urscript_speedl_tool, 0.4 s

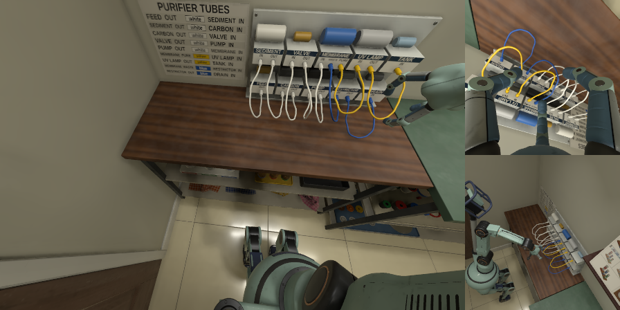R 448 306 325, 4 89 45, -100 0 8, 73, tips 0 -45 147, 38 22 147, -39 22 146. Base. Head 6 60. Camera 565, 0 87 50, 100 0 0

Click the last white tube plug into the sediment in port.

speedl(in_tool([0.002, -0.016, -0.001, -0.01, 0.00, 0.01]), a=5)
rq_move(124)
set_thumb([0.000, 0.000, 0.000])
set_index([0.000, 0.000, 0.000])
set_middle([0.000, 0.000, 0.000])
set_base([0.000, 0.000, 0.000])
set_head([0.00, 0.00])
